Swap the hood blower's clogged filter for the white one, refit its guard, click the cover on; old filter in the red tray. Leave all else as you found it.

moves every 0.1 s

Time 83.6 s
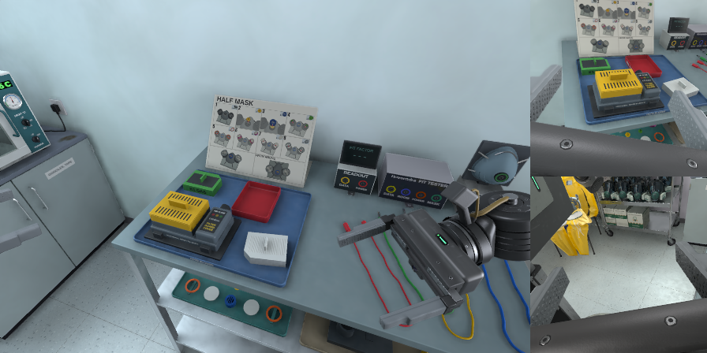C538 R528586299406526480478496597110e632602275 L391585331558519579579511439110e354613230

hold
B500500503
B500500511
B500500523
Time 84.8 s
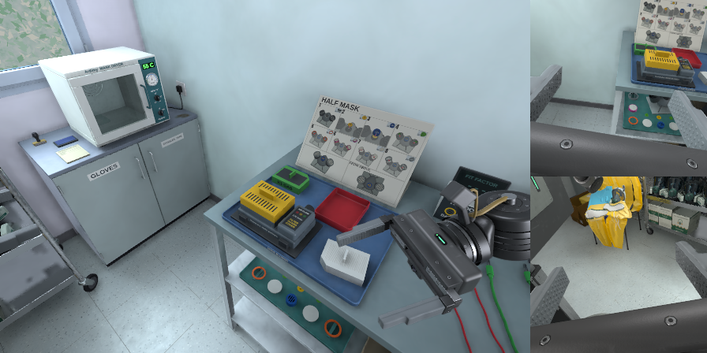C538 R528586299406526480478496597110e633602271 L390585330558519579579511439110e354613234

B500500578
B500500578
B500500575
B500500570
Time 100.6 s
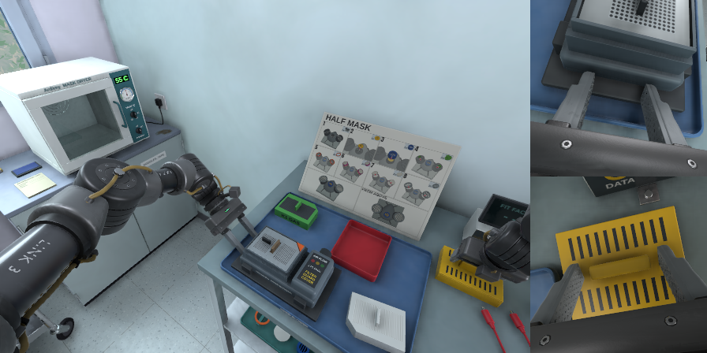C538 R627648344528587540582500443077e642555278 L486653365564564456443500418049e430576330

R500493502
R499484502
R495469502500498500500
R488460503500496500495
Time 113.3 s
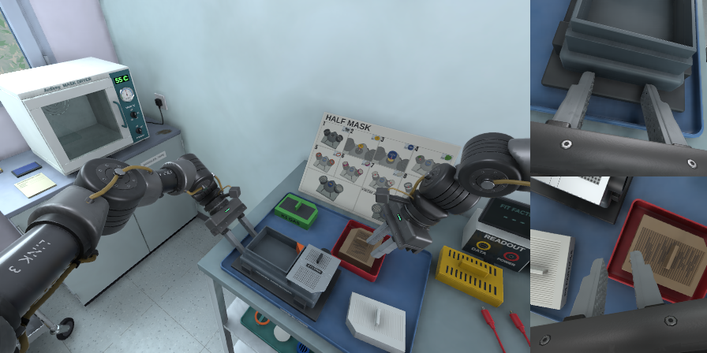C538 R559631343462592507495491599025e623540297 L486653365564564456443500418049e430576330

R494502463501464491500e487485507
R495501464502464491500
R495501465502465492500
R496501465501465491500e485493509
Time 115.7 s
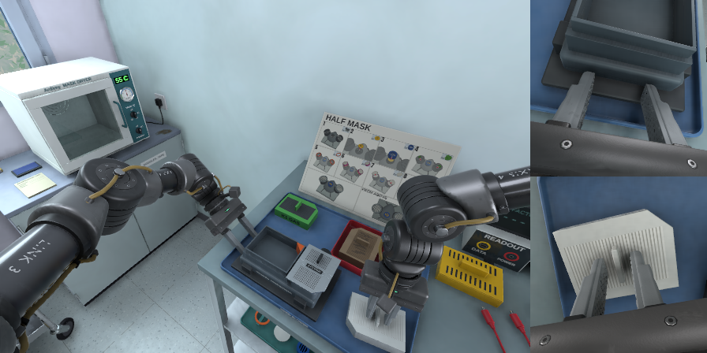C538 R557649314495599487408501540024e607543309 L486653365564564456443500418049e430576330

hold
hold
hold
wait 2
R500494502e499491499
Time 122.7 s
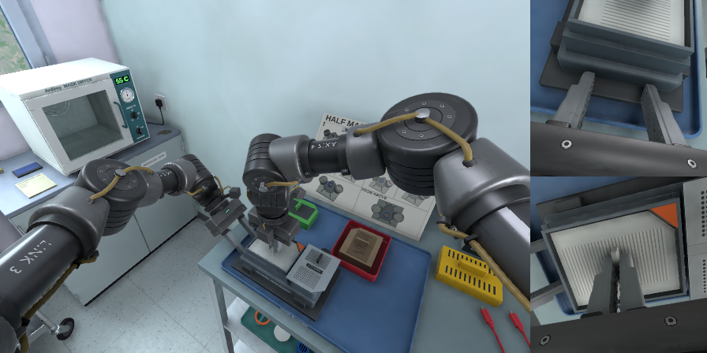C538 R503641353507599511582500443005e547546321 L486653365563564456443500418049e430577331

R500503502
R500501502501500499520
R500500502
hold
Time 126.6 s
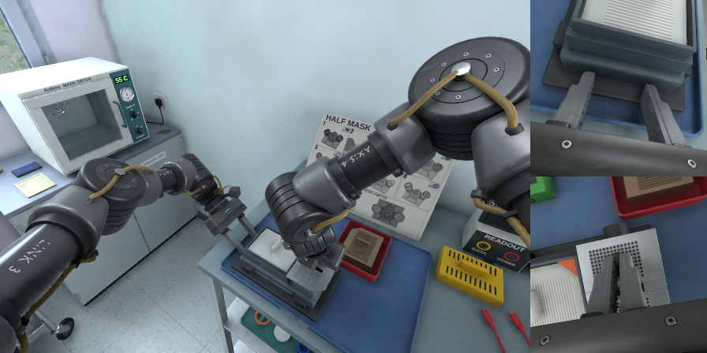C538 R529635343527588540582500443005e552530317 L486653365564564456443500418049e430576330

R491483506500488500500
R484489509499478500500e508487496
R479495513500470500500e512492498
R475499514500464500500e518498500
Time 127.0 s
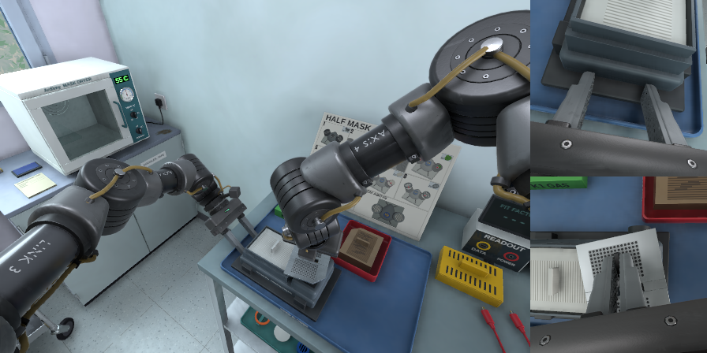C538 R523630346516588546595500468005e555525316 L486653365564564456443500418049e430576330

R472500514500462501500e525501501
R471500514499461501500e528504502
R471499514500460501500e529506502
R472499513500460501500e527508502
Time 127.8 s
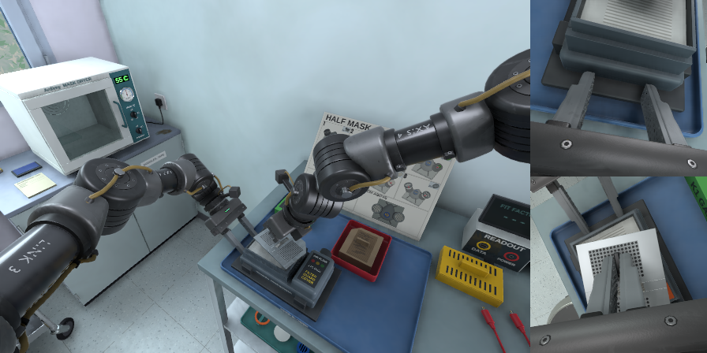C538 R501629356466588535572500569005e573532318 L486653365564564456443500418049e430576330

R486503506500479501500
R492508503499489500500
R497512501499496500500
R500510501
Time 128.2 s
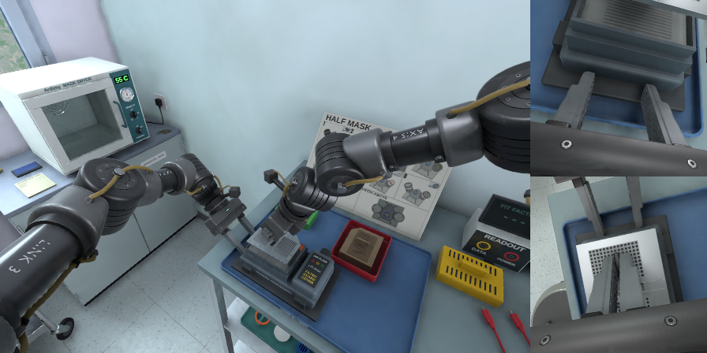C538 R497631357460588527557501582005e573536319 L486653365564564456443500418049e430576330

hold
R500501501
hold
hold
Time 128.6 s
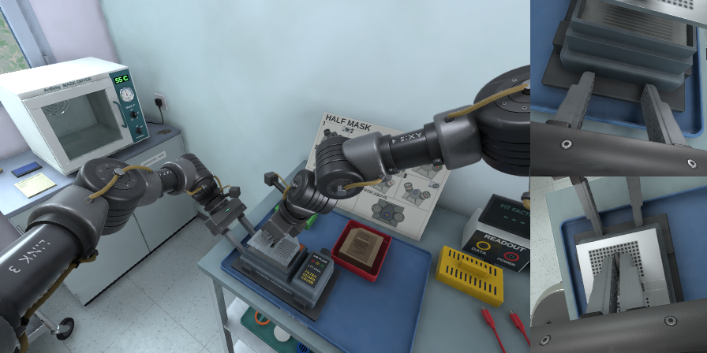C538 R497632357460587527557501582005e573537319 L486653365564564456443500418049e430576330

R500502501
R500504501
R500505502
R500506502
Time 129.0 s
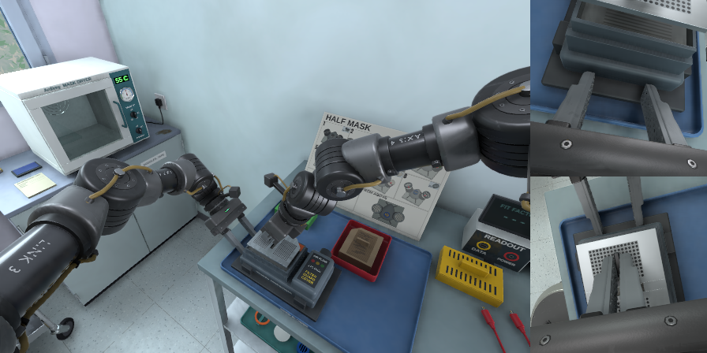C538 R497633357460588527557501582005e573538319 L486653365564564456443500418049e430576330

R500506501
R500506501501500500500
R500506501
R500506502
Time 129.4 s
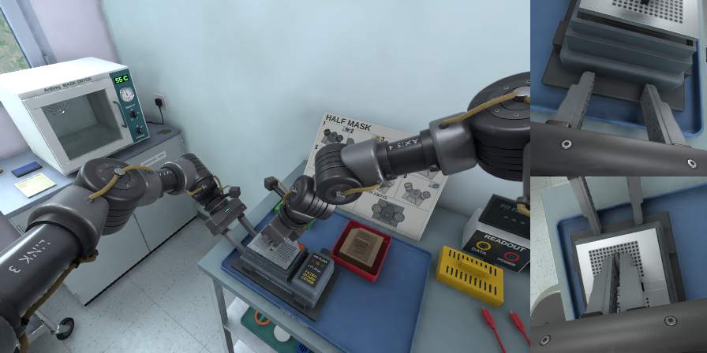C538 R497636357460587528557500582005e573540319 L486653365564564456443500418049e430576330

R500506501
R500506501
R500505501
hold
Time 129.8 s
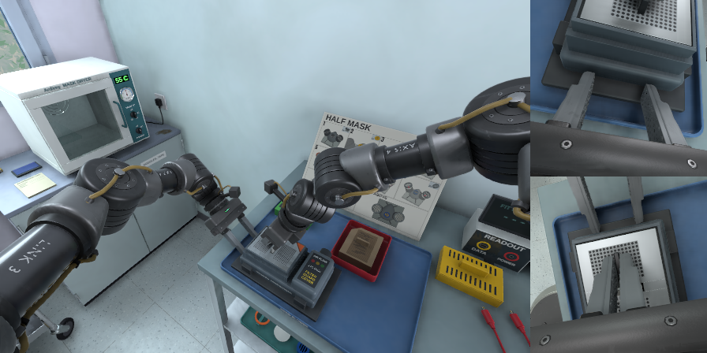C538 R497638357460587528557500582005e573541320 L486653365564564456443500418049e430576330

R500501501500500500520
hold
hold
hold
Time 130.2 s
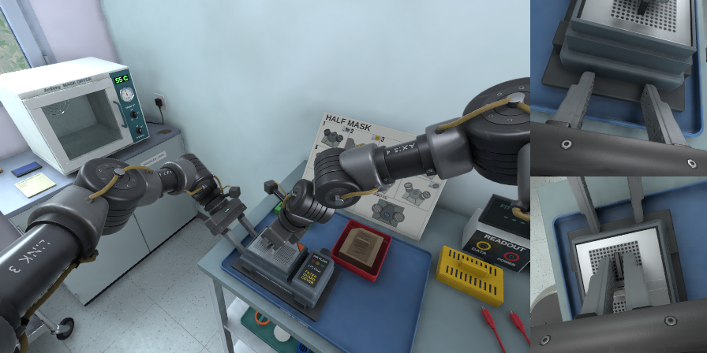C538 R497638357460587528557500582019e573541320 L486653365564564456443500418049e430576330

R500501502
hold
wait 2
R500494501
R501487501499500500503
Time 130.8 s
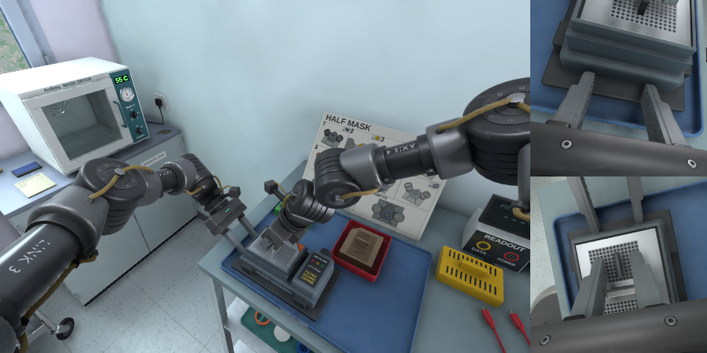C538 R497637357460587528557500582025e573541320 L486653365564564456443500418049e430576330

R507480501499503500500
R516480499500506500507
R533487498500512500500e524482491
R549496496500517500505
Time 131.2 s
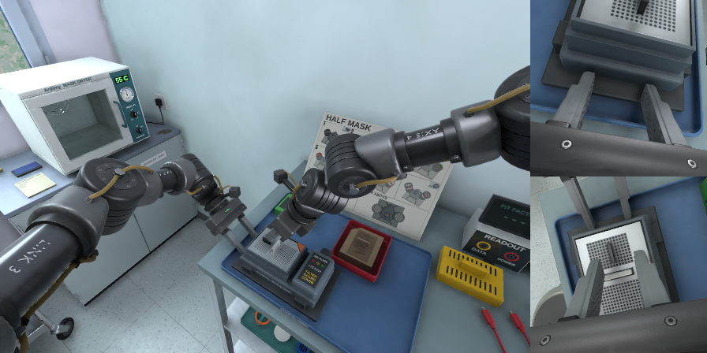C538 R504629356462587531564500577032e579534317 L486653365564564456443500418049e431576330

R560502495500521500500
R565503495500523500506e549505486
R567504495500524499500e549507484
R567504494500524499505
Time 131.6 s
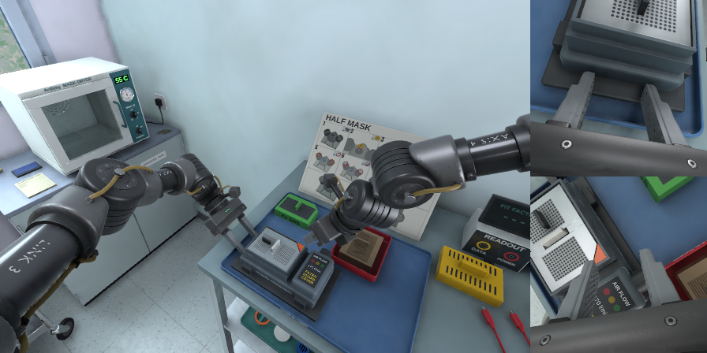C538 R530630353474587542585500553043e598534311 L486653365564564456443500418049e430576330

R566503493500524500500e544509480
R566503493500524500506
R568504493500524500500
R568504493500524499506e537510475
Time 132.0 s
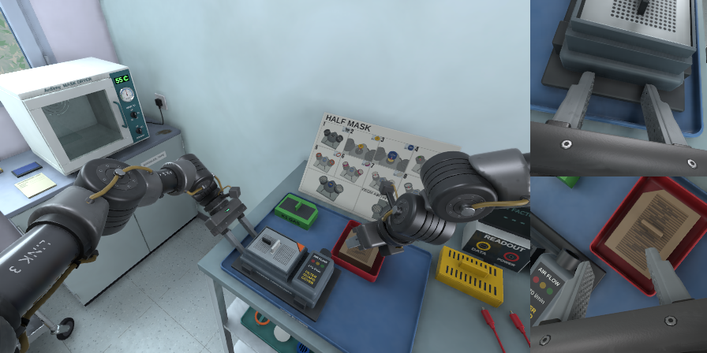C538 R557631350489587548598500521054e616537302 L486653365564564456443500418049e430576330

R568503493500524499500e536511473
R567503493500524499505e532507473
R567503493500524500500e532512471
R567504492500524500506e530513470
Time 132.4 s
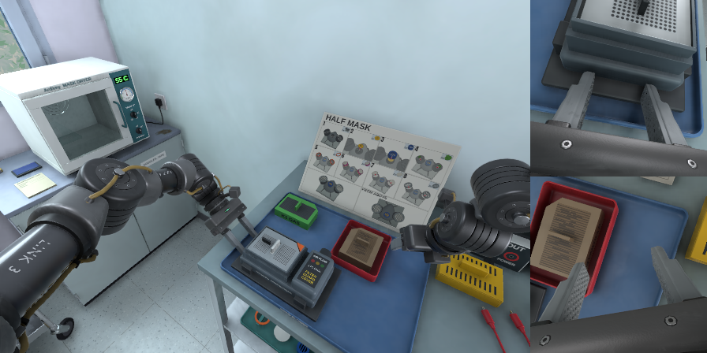C538 R586632346506587550599500487065e631542290 L486653365564564456443500418049e430576330

R567504491500524500500
R565503491500523499504
R560502492500522499500
R553502493500519499500
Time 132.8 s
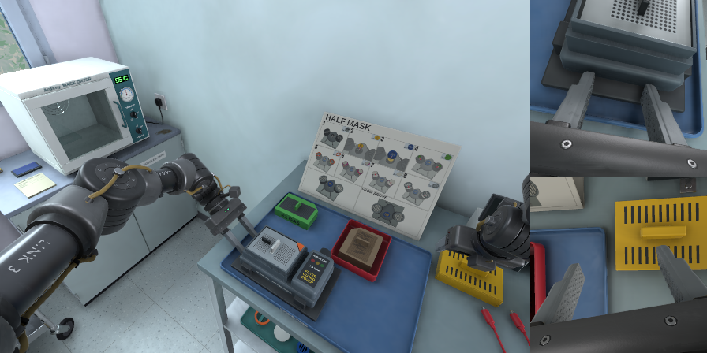C538 R612633342522586545590500455075e641545278 L486653365564564456443500418049e430576330

R537502496500514500500
R524502498500509500500
R511501500
R503500501499501499503
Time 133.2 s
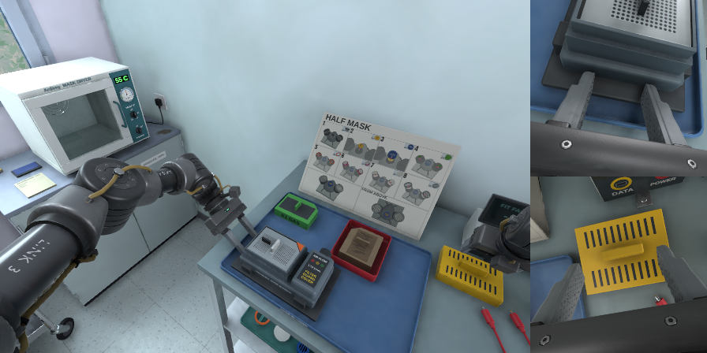C538 R624633340528586542582501443075e644547273 L486653365564564456443500418049e430576330

hold
hold
R500501501500500500500
R500501501
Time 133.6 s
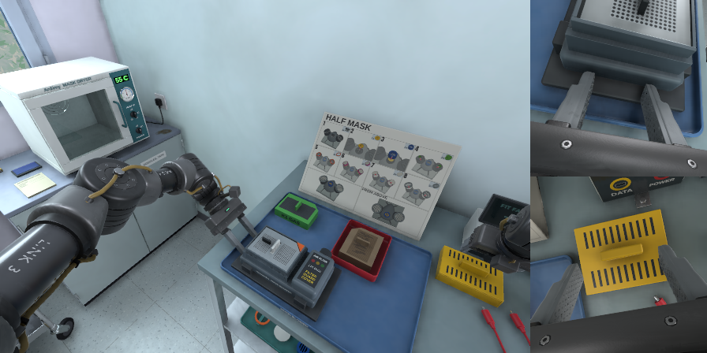C538 R624633340529587541582500443078e644546274 L486653365564564456443500418049e430576330

hold
hold
R500505504
R502511506
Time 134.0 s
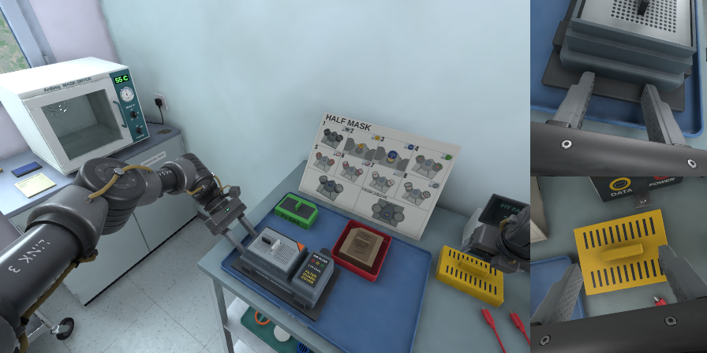C538 R624633341529586541582500443078e644547274 L486653365564564456443500418049e430576330

R505520509e500515504
R507527511
R506528509
R503524506
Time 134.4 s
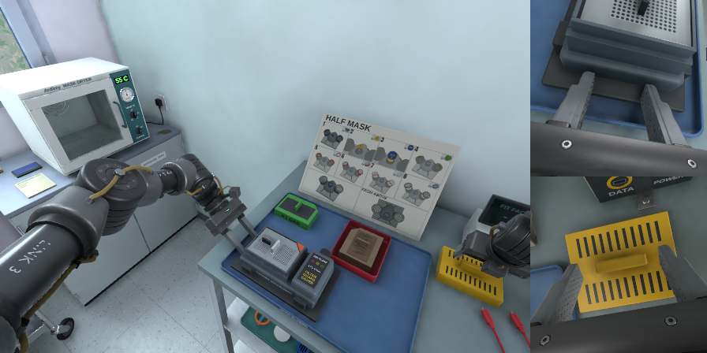C538 R626643344529587541582500443078e643553276 L486653365564564456443500418049e430576330

R501517503
R500512502500500500460
R500507501500500500460
R500503501500500500460
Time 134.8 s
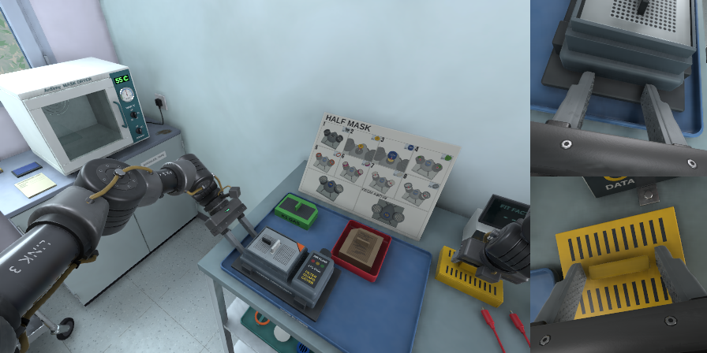C538 R627649344529587541582500443064e643556277 L486653365564564456443500418049e430576330

R499501501500500500460
R499501501500500500490
R499501501500500500490
R500501501500500500490
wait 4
R500494502
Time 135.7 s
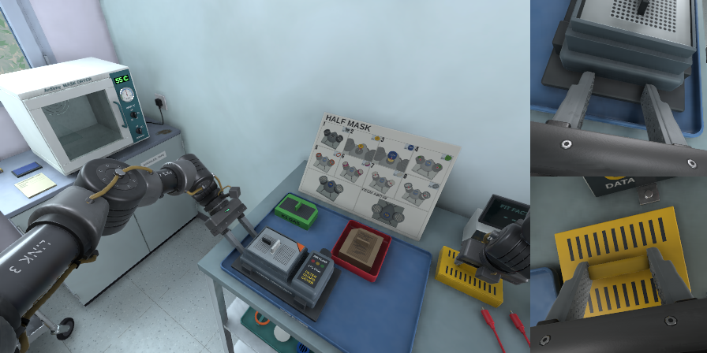C538 R627649344529586541582500443057e643556277 L486653365564564456443500418049e430576330

R500484502
R499468502
R497455502
R487451502e496472501
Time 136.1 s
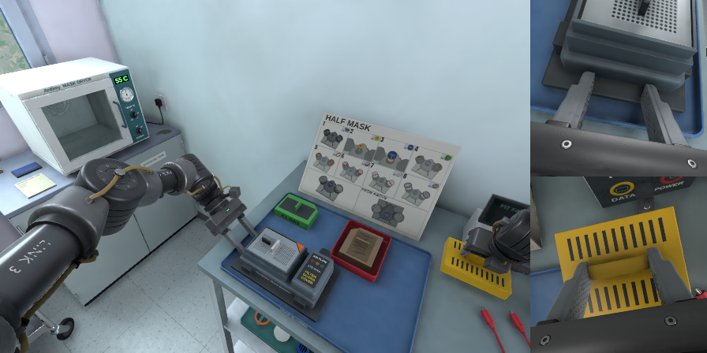C538 R626637344528586542582500443057e643551274 L486653365564564456443500418049e430576330

R475456503e488470512
R457472505
R442487507e464477543
R434497508e453476550
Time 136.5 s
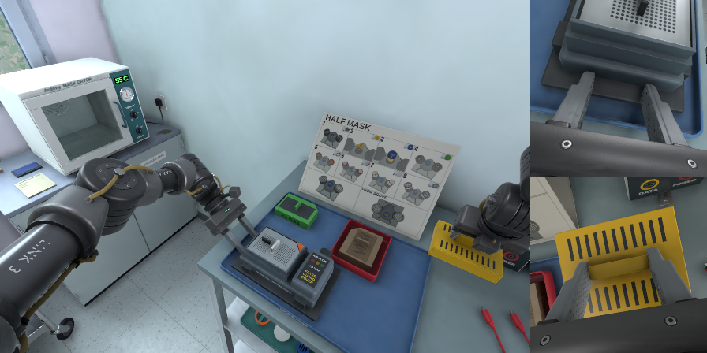C538 R610624346529586542582500443057e635540285 L486653365563564456443500418049e430576331

R432499507e444474550
R431500506e438476547
R433501506e435481541
R432501507e429481536
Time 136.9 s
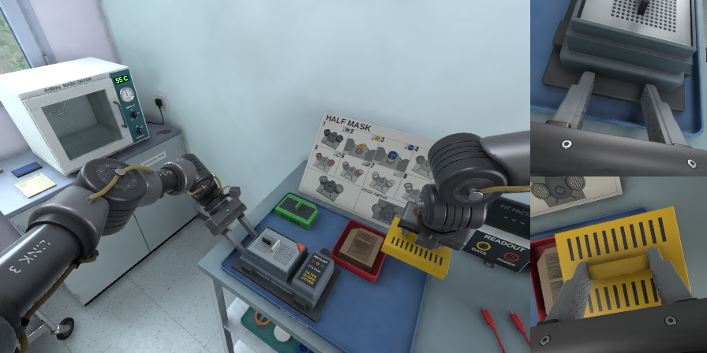C538 R583624348529586541582500443057e610531304 L486653365564564456443500418049e430576330

R433501507e429486530
R432500507e429490524
R432501506e427490517
R432500506e429493512
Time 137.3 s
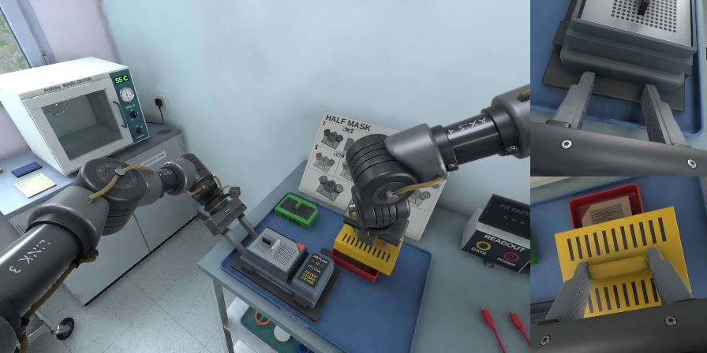C538 R555624350529586541582500443057e580526314 L486653365564564456443500418049e430576330

R433500507e434500508
R433501507e438506505
R434501507e439508501
R434501506
